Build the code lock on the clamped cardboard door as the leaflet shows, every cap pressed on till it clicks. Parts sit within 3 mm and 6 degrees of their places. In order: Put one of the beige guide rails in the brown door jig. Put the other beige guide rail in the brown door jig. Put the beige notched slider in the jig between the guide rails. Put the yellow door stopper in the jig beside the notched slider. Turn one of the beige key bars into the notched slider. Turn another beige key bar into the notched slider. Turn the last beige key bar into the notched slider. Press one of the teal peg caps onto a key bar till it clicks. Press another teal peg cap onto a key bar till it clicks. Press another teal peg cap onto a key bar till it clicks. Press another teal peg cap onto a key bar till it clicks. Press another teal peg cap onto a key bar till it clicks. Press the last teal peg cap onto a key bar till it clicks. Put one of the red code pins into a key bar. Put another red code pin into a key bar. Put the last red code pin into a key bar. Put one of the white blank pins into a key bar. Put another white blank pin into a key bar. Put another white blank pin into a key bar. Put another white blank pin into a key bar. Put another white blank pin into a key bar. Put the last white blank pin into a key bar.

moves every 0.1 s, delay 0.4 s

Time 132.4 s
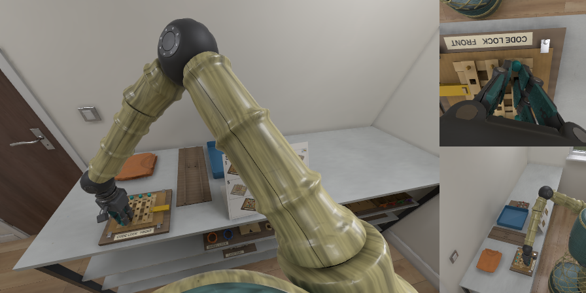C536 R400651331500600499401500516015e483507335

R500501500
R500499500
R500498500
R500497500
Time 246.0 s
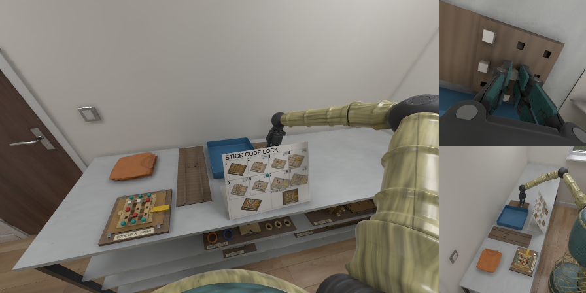C536 R583651438500600500518500402015e633543341

R477461487
R467465483
R459472479499500500500
R455478476e490484501
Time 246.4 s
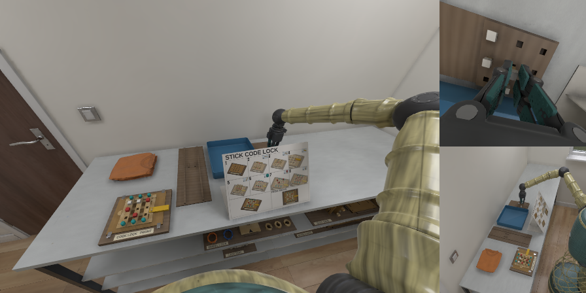C536 R582644438500600500518500402015e634540339

R453485475e490487502
R452489474e487486504
R451493473e483485506
R451495474e482486507
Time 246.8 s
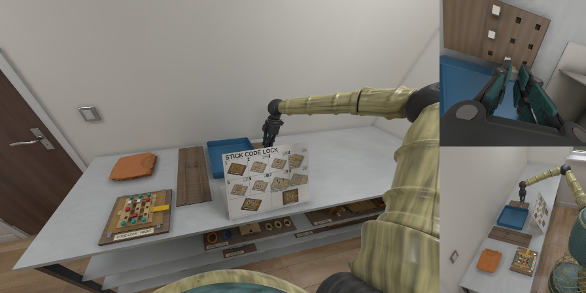C536 R569629431500600500518500402015e633532337

R451496474e479487509
R451498473e477487510
R451500473e475487510
R451500474e473487511
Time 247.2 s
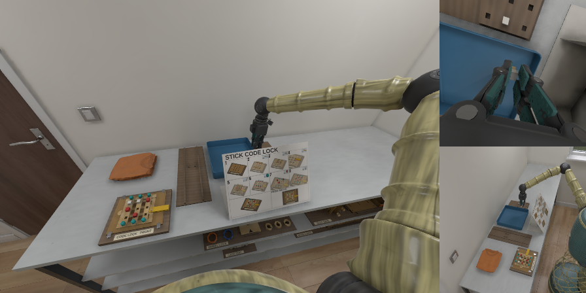C536 R549624420501600500518500402015e627525338

R451500474e471487511
R451500474e469488511
R451500474e468489511
R451499473e466489511
